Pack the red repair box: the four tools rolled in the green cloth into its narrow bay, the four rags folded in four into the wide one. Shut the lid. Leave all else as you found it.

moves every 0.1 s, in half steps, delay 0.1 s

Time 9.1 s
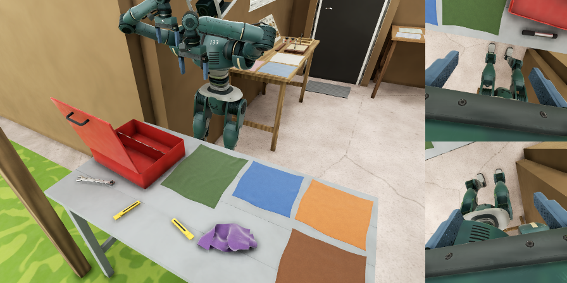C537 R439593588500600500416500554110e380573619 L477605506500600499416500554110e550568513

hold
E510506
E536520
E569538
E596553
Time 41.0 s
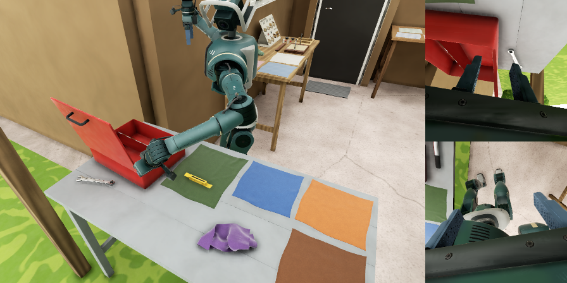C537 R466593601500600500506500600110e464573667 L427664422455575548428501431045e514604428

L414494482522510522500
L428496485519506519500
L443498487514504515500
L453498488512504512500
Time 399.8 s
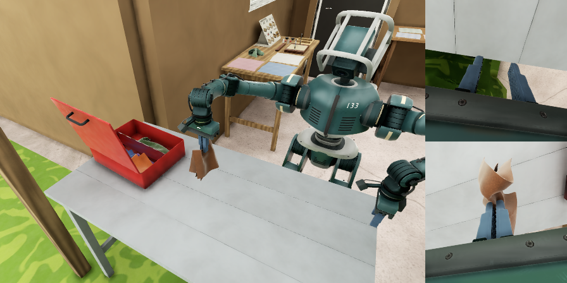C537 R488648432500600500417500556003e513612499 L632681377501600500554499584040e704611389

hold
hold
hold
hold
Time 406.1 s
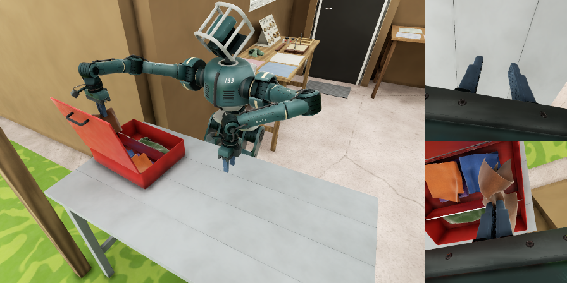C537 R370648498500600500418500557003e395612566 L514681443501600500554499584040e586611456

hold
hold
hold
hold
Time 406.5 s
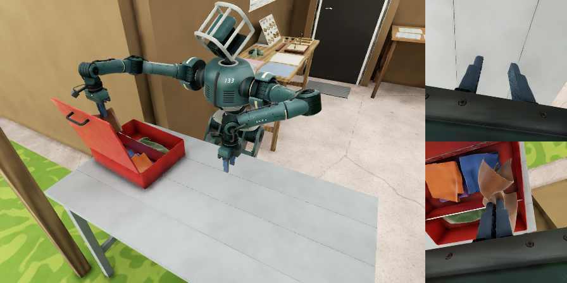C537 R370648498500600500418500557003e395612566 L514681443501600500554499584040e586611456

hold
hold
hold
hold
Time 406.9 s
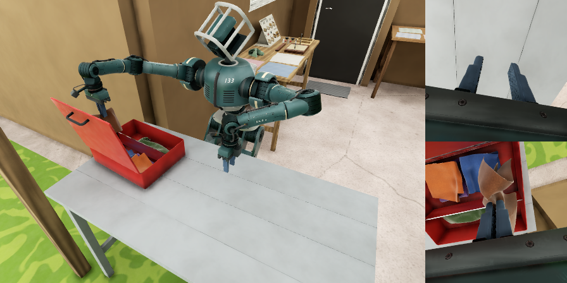C537 R370648498500600500418500557003e395612566 L514681443501600500554499584040e586611456

R499504502
R493522503
R487544505
R484554506
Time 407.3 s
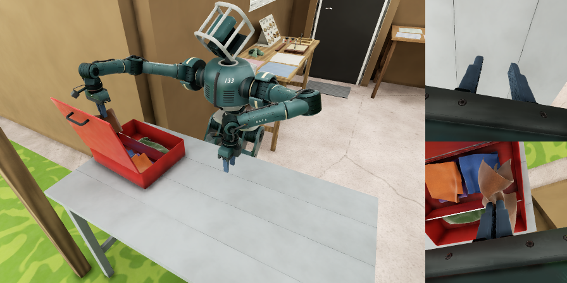C537 R369651499500600500418500557003e394615567 L514681443501600500554499584040e586611456

R483556507
R483554507
R483552507
R484548509
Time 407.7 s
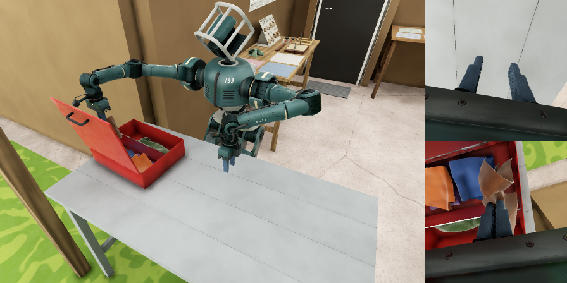C537 R365663500500600500418500557003e392620569 L514681443501600500554499584040e586611456

R484544509
R486540510
R486542510e496512509
R489540505e499510509
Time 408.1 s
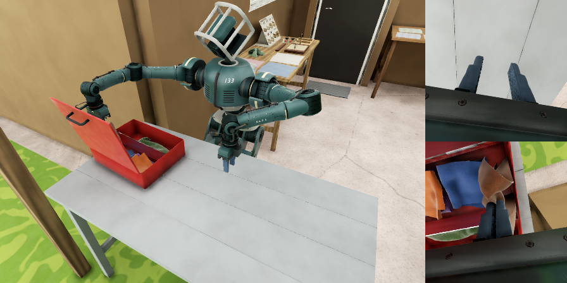C537 R362672502500600500418500557003e391624571 L514681443501600500554499584040e586611456

R493538503e498514503
R496536502e498516503
R501534498e499512502
R513526492502500504500
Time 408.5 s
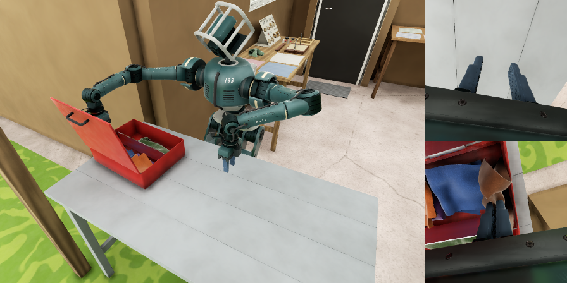C537 R360680503500600500417500556003e390627571 L514681443501600500554499584040e586611456

R525516486506500509500
R531510480508500513500
R533508477508500513500
R535506478509502511500
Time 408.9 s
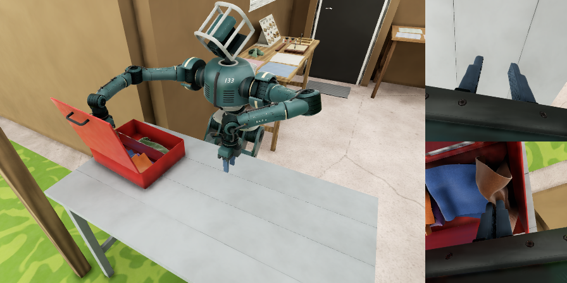C537 R366684500493600504418492556003e391627568 L514681443501600500554499584040e586611456

R536504476509500511500
R536504476508500513500
R535506478508500513500
R532512479511500515500
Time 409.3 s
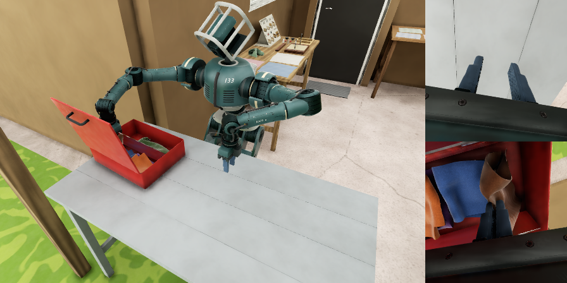C537 R373685495484598511419481556003e393626562 L514681443501600500554499584040e586611456

R531518480513500516500e519492459
R527522482512500518500e519496459
R524524483512500521500
R523528484513500519500
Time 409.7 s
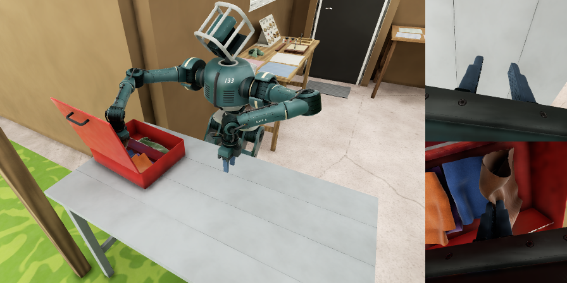C537 R379689491472594519422466553003e397626553 L514681443501600500554499584040e586611456

R523528484513500519500
R522526486514500522500
R519524487516500523500
R515518489516500523500
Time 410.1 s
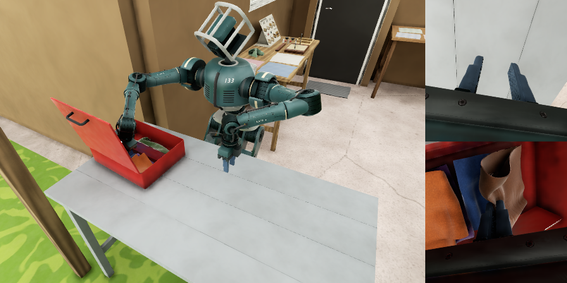C537 R384695487458586529429449549003e404629542 L514681443501600500554499584040e586611456

R512512494515500520500
R507504497508500513500
hold
hold
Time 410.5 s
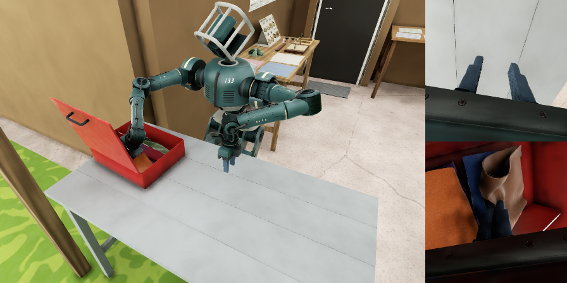C537 R386697486448578535436437544003e407631537 L514681443501600500554499584040e586611456

hold
hold
R500500500502500501500
hold
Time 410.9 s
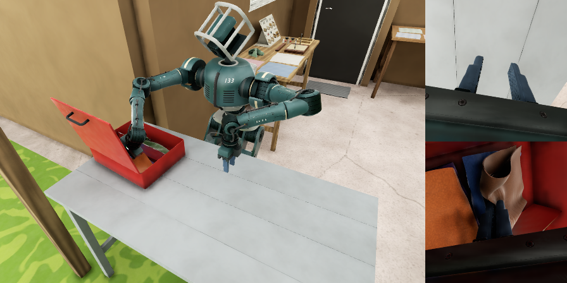C537 R386697486448578536436437544003e408631537 L514681443501600500554499584040e586611456

hold
hold
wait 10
R500498500500500500510
R501496498500500500517
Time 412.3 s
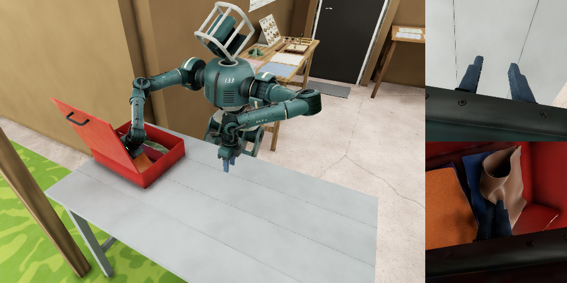C537 R386697486448578536436437544008e408631537 L514681443501600500554499584040e586611456

R501494498
R504492498498500499505
R512484494498500496500
R518474488496500492503
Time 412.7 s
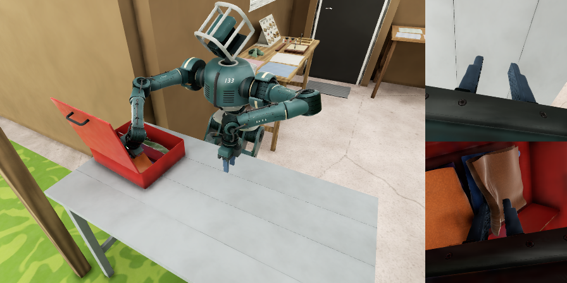C537 R387695485449579535435438545022e408630537 L514681443501600500554499584040e586611456

R522470486494500491500
R522468486491500489504
R517466493489500485500e490476515
R511464498486500478504e481474528
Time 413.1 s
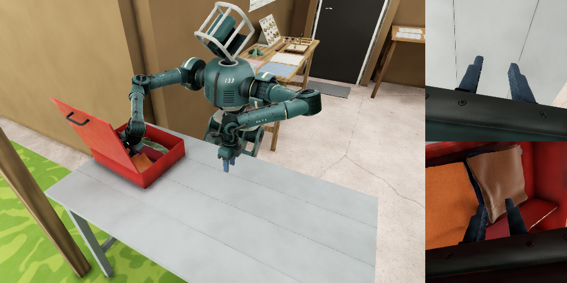C537 R392688483456585530430447548029e407626539 L514682443501600500554499584040e586611456

R508464503484500474500
R503464507482500473505
R500466510481500475500
R496464512481500475505
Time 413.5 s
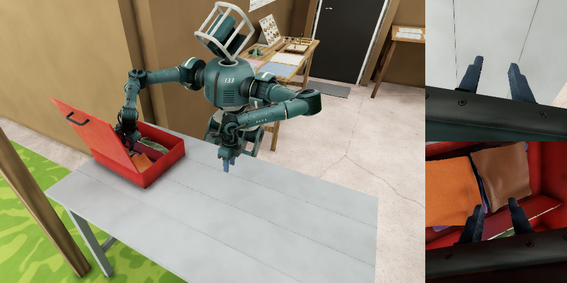C537 R393680484473595518422468554038e400622548 L514681443501600500554499584040e586611456

R492462519482500473500
R487462530482500473507
R476464544482500473500
R469464551484500474500
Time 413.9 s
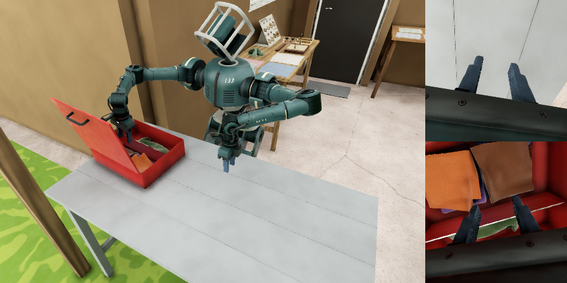C537 R390672490493600505418491557050e394622562 L514682443501600500554499584040e586611456

R479476534490500483500
hold
R500500500
R500502500
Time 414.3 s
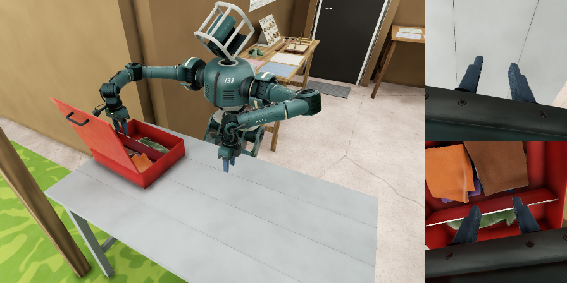C537 R387669495500600500418500557050e392622569 L514682443501600500554499584040e586611456

E499498
E499485
E500464
E500450
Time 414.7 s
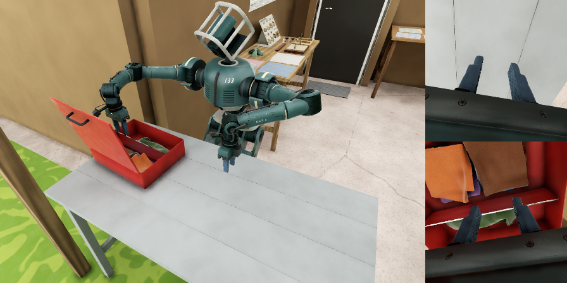C537 R387669495500600500418500557050e392622569 L514681443501600500554499584040e586611456

E500455
hold
hold
hold
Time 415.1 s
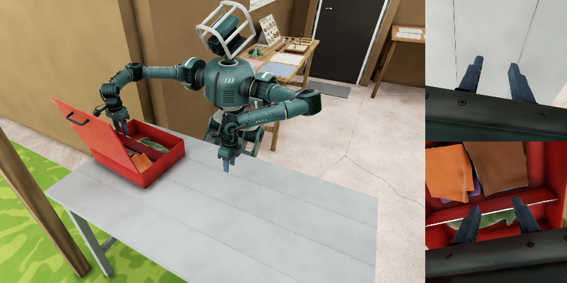C537 R387669495500600500418500557050e392622569 L514681443501600500554499584040e586611456

hold
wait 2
R500496500499498502500
R494478498497486505500e501484508
R488460496493474510503
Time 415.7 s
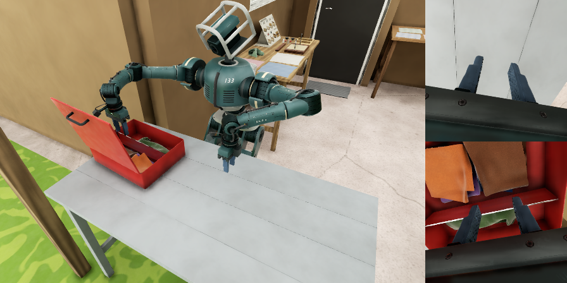C537 R387668495499600500417499555050e392621569 L514681443501600500554499584040e586611456

R486450495492468511500
R487450494490466510500
R486450495492466511500
R486450495491466513504
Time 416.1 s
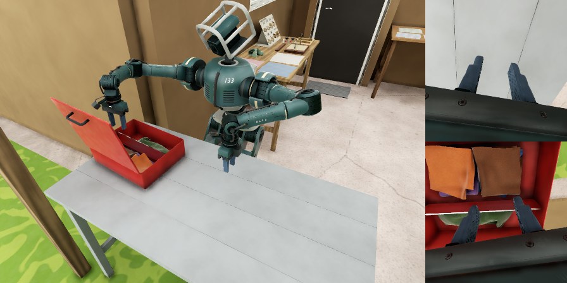C537 R384658493492599492406495534053e392617571 L514681443501600500554499584040e586611456

R487450494491466513500
R487448494492466511500
R487450494492468511500
R486450493491468513503
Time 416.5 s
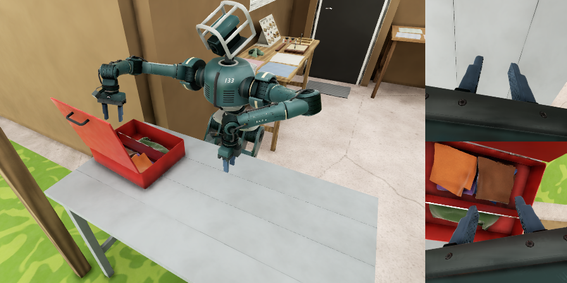C537 R381647492486598483401488510057e392614573 L514681443501600500554499584040e586611456

R484452489491468516500e504480505
R481454485493468517500
R482458480495470518500
R479460478495470518503
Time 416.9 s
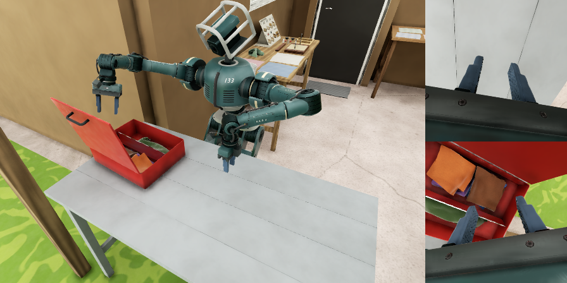C537 R377637490480594474404476488060e393611573 L514681443501600500554499584040e586611456

R478462475496472519500
R477464474495474521500
R476464471497474522500
R475464473497472522500
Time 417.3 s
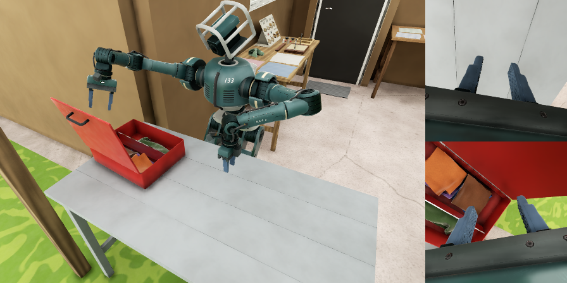C537 R373629484473590466413462469063e395609571 L514681443501600500554499584040e586611456

R475464470496472524500
R476464471494474523504
R476464471495474521500
R476464471497474522500
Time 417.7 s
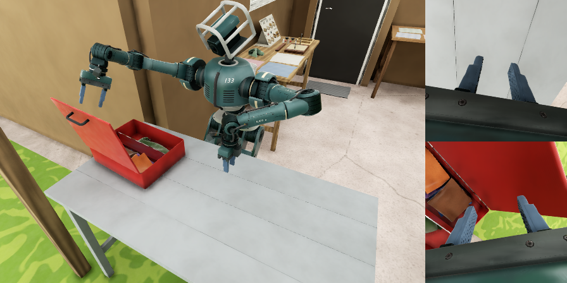C537 R367621478466584457428448454067e396607568 L514681443501600500554499584040e586611456

R476464471497474522500
R478464472497474522500
R477464470494474523500e508490491
R478466472495474521503
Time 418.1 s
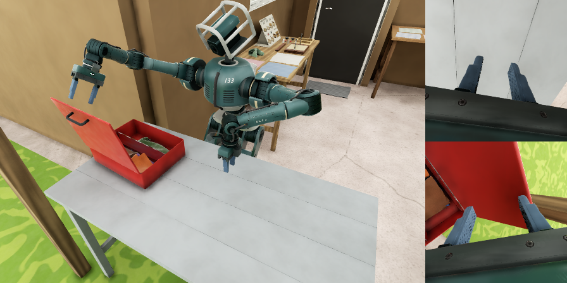C537 R362613472462577448448436443067e398605565 L514681443501600500554499584040e586611456

R487478484498484513500
hold
hold
hold
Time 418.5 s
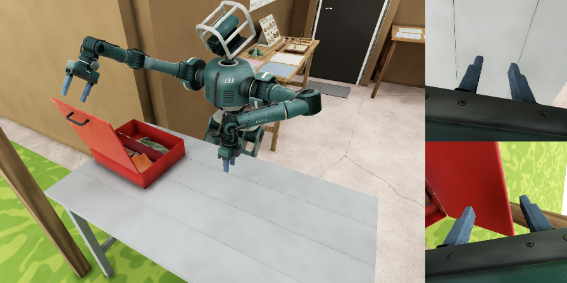C537 R360609469462573444459432439070e399604563 L514681443501600500554499584040e586611456

hold
hold
R494514491500500500497
R488526482500500500495
R484534477
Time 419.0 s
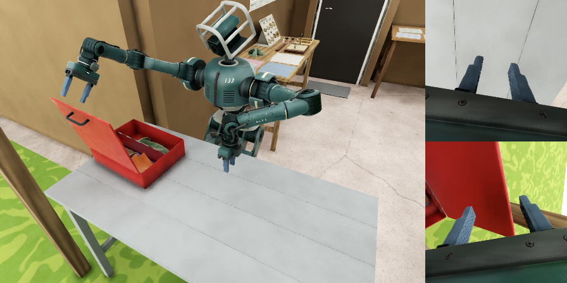C537 R359612467462573444459432439065e399605562 L514681443501600500554499584040e586611456

R486532478
R487530481
R487528484500500500488
R498516499
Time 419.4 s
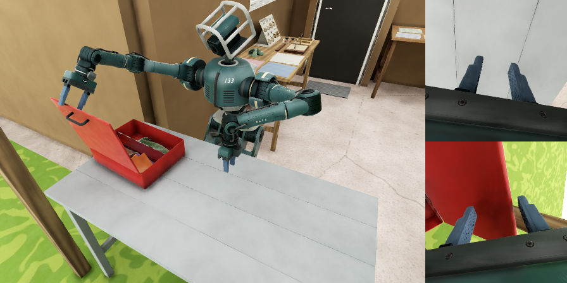C537 R356619463462573444459432439056e399608559 L514681443501600500554499584040e586611456

R513500516500500500491
R519494528
R520498531500500500495
R518498530
